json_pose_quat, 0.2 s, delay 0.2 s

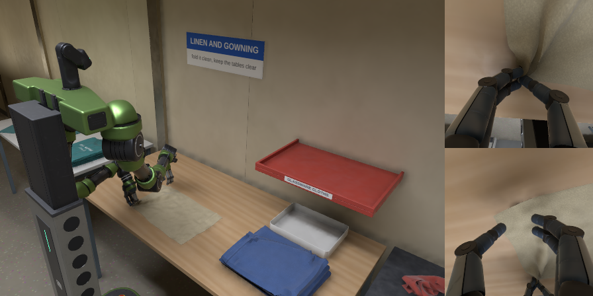R 580 187 67, 7 0 -100, -15 -99 -1, 41, tips 0 -30 145, 12 28 146, -12 29 147. L 336 193 23, 4 0 -100, 2 -100 0, 0, tips 0 9 144, 12 -1 147, -12 -2 145. Base. Camera -503 -1209 1107, 68 60 -43, 66 -75 1
{"right": {"position": [0.580, 0.187, 0.067], "rotation": [0.001, -0.997, 0.077, -0.033], "gripper": 0.041, "thumb": [0.000, -0.030, 0.145], "index": [0.012, 0.028, 0.146], "middle": [-0.012, 0.029, 0.147]}, "left": {"position": [0.336, 0.193, 0.023], "rotation": [0.001, 1.000, 0.009, 0.019], "gripper": 0.000, "thumb": [0.000, 0.009, 0.144], "index": [0.012, -0.001, 0.147], "middle": [-0.012, -0.002, 0.145]}, "base": [0.000, 0.000, 0.000]}

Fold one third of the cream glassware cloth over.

{"right": {"position": [0.584, 0.218, 0.037], "rotation": [0.001, -0.997, 0.078, -0.017], "thumb": [0.000, -0.031, 0.146]}, "left": {"thumb": [0.000, -0.017, 0.129], "index": [0.012, 0.021, 0.133], "middle": [-0.012, 0.017, 0.135]}}
